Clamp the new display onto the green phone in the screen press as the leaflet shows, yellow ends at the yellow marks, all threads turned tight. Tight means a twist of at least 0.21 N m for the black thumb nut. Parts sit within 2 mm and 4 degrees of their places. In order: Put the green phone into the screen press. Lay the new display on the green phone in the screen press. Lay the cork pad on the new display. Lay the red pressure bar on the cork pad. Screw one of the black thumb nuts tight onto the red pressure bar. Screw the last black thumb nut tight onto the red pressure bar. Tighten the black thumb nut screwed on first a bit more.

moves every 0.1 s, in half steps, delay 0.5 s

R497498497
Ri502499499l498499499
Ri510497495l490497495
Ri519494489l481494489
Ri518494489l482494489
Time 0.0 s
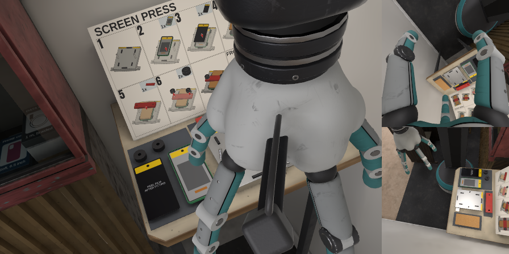C546 R506567293500600500465500594158t500410647i585472647m553573647r447573647l415472647e424447276

Ri516495489l484495489
Ri512496491l488496491
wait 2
R497500500
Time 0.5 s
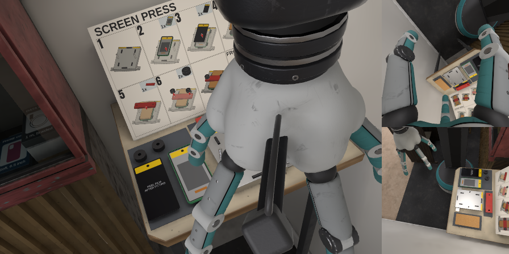C546 R506567293500600500465500594158t500410647i601467638m553573647r447573647l399467638e424447276

R493508511500506500500t500504500m498497500r502497500
R486518524500512500500t500507500m496494500r504494500
R479530538500520500500t500510500m494492500r506492500
R475538549502528499500t500510500m494492500r506492500
R470546555502536499500t500509500m494492500r506492500
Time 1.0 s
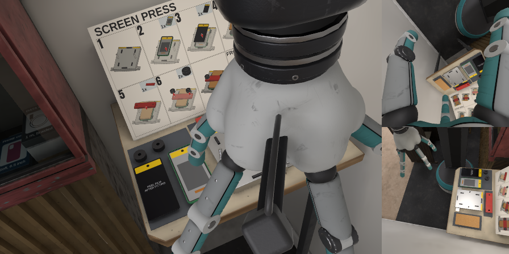C546 R506567293500600500465500594158t500410647i613463629m553573647r447573647l387463629e424447276

R468550562500542500500t500507500m494492500r506492500
R468552565500548500500t500505500m494491500r506491500
R466554563502552499500t500505500m494491500r506491500
R466554563502554499500t500506500m494491500r506491500
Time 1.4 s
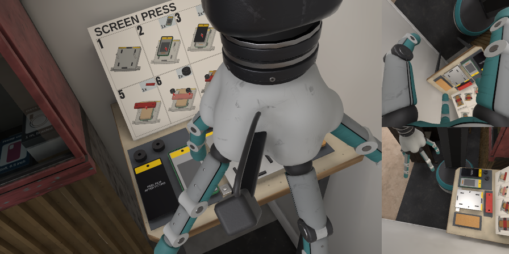C546 R503572299500600500476500597145t500419647i613463629m547565647r453565647l387463629e425448279

R468554562503554500500t500507500m493491500r507491500
R468556562503554500500t500508500m493491500r507491500
R470558561502554499500t500508500m497497500r503497500
R470558561500554500500t500508500m497496500r503496500
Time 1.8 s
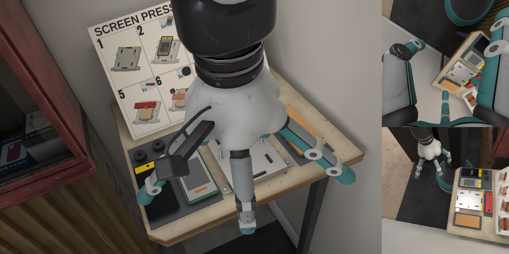C546 R496585315500600499514501599120t500429647i613463629m539554647r461554647l387463629e429451286

R468558559503552500500t500508500
R470560558503550500500t500499500m499499500r501499500
R470564555502548499500t500506499i499501501m496494499r504494499l501501501
R473566553502542499500t500502500i500500499m500499500r500499500l500500499
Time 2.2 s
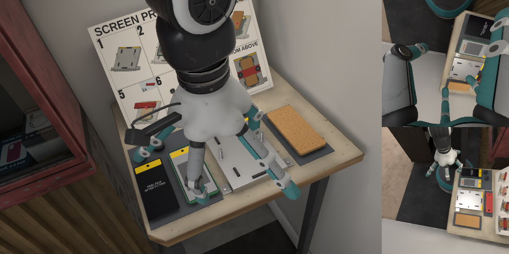C546 R490596327500600500547500588099t500437647i613463629m532545647r468545647l387463629e434456295

R473566550503536500500t500501500i500500499l500500499
R478566543503524500500t500502500
R481564534500512500500t500502500i501500500l499500500
R486556521i500500501l500500501
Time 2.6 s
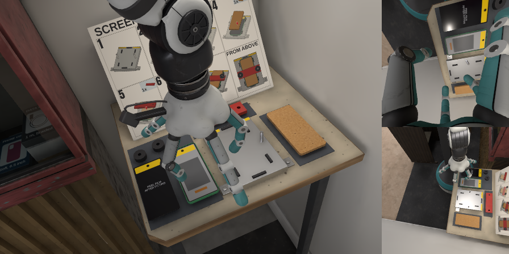C546 R484609340500600499577500564092t500443647i613463629m531543647r469543647l387463629e439463307

R492548512i500500501l500500501
R495538504
R498528501
R499514498
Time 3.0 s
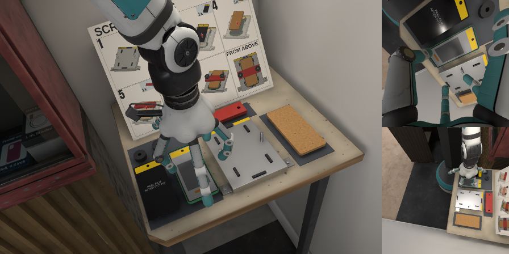C546 R479624351500600500589500545088t500447647i612464629m530541647r470541647l388464629e443474318

hold
hold
hold
hold
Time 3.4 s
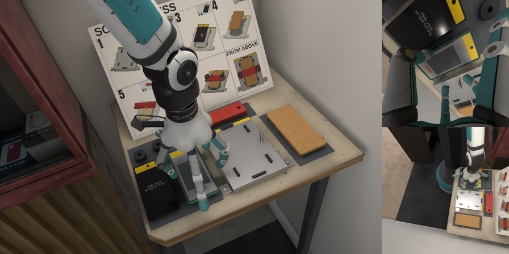C546 R477634354500600499590500544087t500448647i612464630m530541647r470541647l388464630e445481322

hold
R499496496
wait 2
R497498497
hold
R497500497
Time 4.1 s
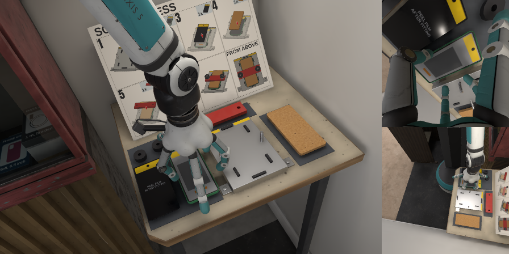C546 R477635354500600500590500545087t500448647i612464630m530541647r470541647l388464630e446481322

R499510493
R500522490
R498528491
R499524496
R499514498
Rr500502500
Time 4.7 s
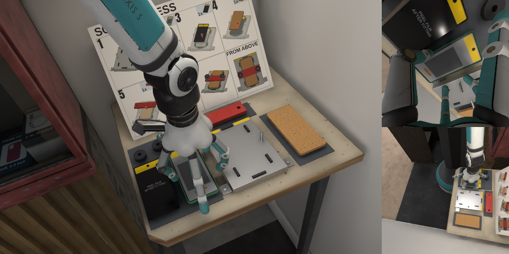C546 R477636353500600500590500545087t500448647i612464630m530541647r470541647l388464630e446481322

hold
R500500497t500502500m498498500r502500500
Rt500505500m497496500r504498500
Rt500505500m497496500
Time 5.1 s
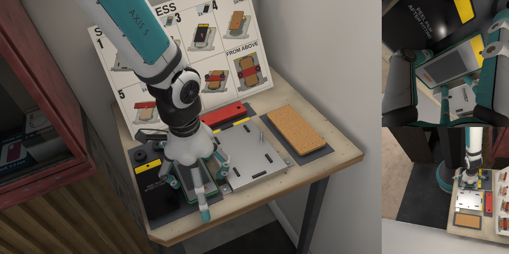C546 R477641353500600499590500544086t500448647i612464630m530541647r470539647l388464630e448485324

Rt500501500m499499500r501500500
Rt500505498i500500499m497495498r502497499l500500499
Rt500511497i497501503m494491497r505493498l503501503
Rt500514497i494502505m493489497r506491498l506502505
Ri494502505r505493498l506502505
